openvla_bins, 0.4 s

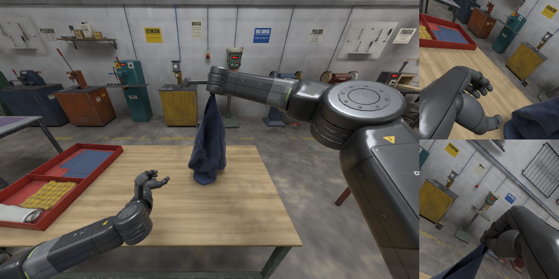R 13 -213 631, -1 30 95, 0 -95 30, 0, tips 11 50 122, 22 48 125, 2 54 128, -13 47 122, -28 49 109. L -196 147 558, 41 -10 91, 89 24 -38, 47, tips 15 -16 124, 21 -78 125, 4 -77 125, -12 -78 122, -28 -80 109. Base. Camera 1496, 0 -84 -54

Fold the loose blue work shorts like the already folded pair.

129 128 128 128 128 128 0 128 128 128 128 128 128 128 128 128 128 128 128 128 128 128 129 128 128 128 128 128 124 128 128 128 128 128 128 128 128 128 128 128 128 128 128 128 128 128 128
